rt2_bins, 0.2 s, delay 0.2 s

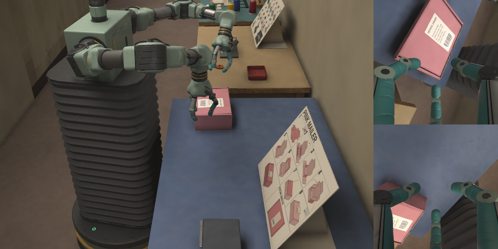R 455 -124 161, 0 0 -100, -98 -22 0, 60, tips 0 -38 146, 33 19 147, -33 19 147. L 455 251 184, -12 -63 -77, -15 -75 64, 59, tips 0 38 147, 32 -19 147, -33 -19 147. Base. Camera 745 -1447 980, -21 81 -54, 97 23 -4

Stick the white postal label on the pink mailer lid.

0 128 128 128 128 128 128 148 128 128 128 128 128 128 128 128 128 126 93 119 128 124 128 149 128 128 128 128 128 128 128 128 128 128 128 128
